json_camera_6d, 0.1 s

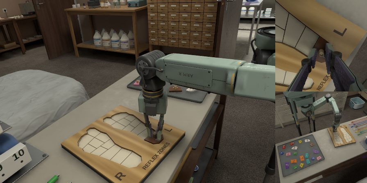R 57 138 702, 7 88 47, 97 5 -24, 20. Base. Camera 503, -7 -88 -47
{"arm": {"position": [0.057, 0.138, 0.702], "rotation": [0.231, -0.474, 0.850, 0.970, 0.048, -0.237], "gripper": 0.020}, "base": [0.000, 0.000, 0.000]}

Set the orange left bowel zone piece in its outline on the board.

{"arm": {"position": [0.057, 0.132, 0.699], "rotation": [0.232, -0.473, 0.850, 0.970, 0.048, -0.237], "gripper": 0.020}, "base": [0.000, 0.000, 0.000]}
